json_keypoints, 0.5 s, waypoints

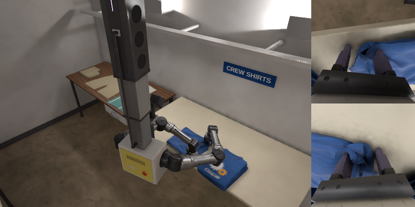R 622 -280 20, -1 17 -98, 3 -98 -17, 54. L 388 -211 20, 9 15 -98, 51 84 17, 53. Base. Camera -914 -742 1529, 70 46 -55, 51 -86 -7
{"right": {"points": [622.8, -300.6, 138.3, 620.9, -243.2, 26.6, 623.3, -316.2, 13.7]}, "left": {"points": [377.3, -229.1, 137.8, 406.7, -180.2, 26.0, 369.4, -242.1, 13.3]}, "base": [0.0, 0.0, 0.000]}

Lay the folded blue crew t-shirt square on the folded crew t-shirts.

{"right": {"points": [621.4, -291.4, 136.8, 619.8, -242.6, 23.6, 621.6, -298.3, 13.7]}, "left": {"points": [380.8, -223.3, 137.1, 406.4, -180.9, 24.0, 376.8, -230.1, 13.9]}, "base": [0.1, 0.0, 0.000]}
